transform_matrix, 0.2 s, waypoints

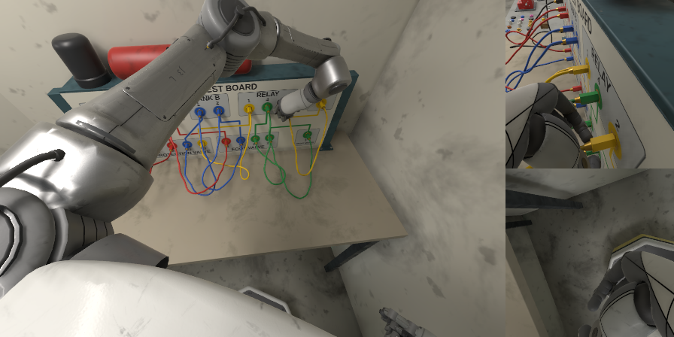R 263 -263 100, 44 87 -24, 1 -27 -96, 9, tips 17 33 122, 18 69 124, 7 47 80, -11 44 71. L 757 139 244, 51 12 -85, 52 -83 20, 7, tips 17 -34 122, 18 -67 124, 7 -47 79, -11 -44 69. Base. Head 22 52. Camera 125 26 696, 57 23 -79, 37 -93 0
right matrix: 0.900 0.006 0.436 0.263 -0.418 -0.271 0.867 -0.263 0.123 -0.963 -0.241 0.100; gripper: 0.009; thumb: 0.017 0.033 0.122; index: 0.018 0.069 0.124; middle: 0.007 0.047 0.080; ring: -0.011 0.044 0.071
left matrix: 0.685 0.518 0.512 0.757 0.541 -0.832 0.118 0.139 0.487 0.196 -0.851 0.244; gripper: 0.007; thumb: 0.017 -0.034 0.122; index: 0.018 -0.067 0.124; middle: 0.007 -0.047 0.079; ring: -0.011 -0.044 0.069
base: 0.000 0.000 0.000
head: 0.381 0.901

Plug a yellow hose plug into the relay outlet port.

right matrix: 0.900 0.007 0.436 0.262 -0.418 -0.271 0.867 -0.263 0.125 -0.962 -0.241 0.100
left matrix: 0.686 0.518 0.511 0.756 0.541 -0.833 0.117 0.139 0.486 0.196 -0.851 0.245; middle: 0.007 -0.047 0.080; ring: -0.011 -0.044 0.071
